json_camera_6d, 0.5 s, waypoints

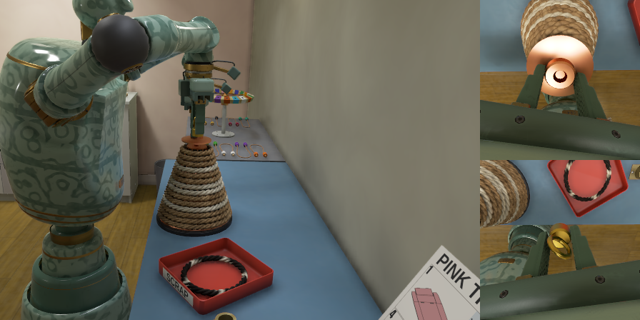R -102 -79 1002, -4 95 30, 32 30 -90, 28. L -131 -86 1243, -5 95 31, -14 30 -94, 39. Base. Camera 598, 6 -95 -31
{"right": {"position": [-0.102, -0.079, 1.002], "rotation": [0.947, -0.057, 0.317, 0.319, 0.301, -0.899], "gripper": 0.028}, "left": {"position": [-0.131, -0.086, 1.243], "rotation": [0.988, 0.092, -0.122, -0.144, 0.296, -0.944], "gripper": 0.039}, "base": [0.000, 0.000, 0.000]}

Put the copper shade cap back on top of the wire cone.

{"right": {"position": [-0.102, -0.079, 1.002], "rotation": [0.947, -0.057, 0.317, 0.319, 0.300, -0.899], "gripper": 0.018}, "left": {"position": [-0.132, -0.068, 1.249], "rotation": [0.988, 0.091, -0.122, -0.144, 0.295, -0.945], "gripper": 0.029}, "base": [0.000, 0.000, 0.000]}
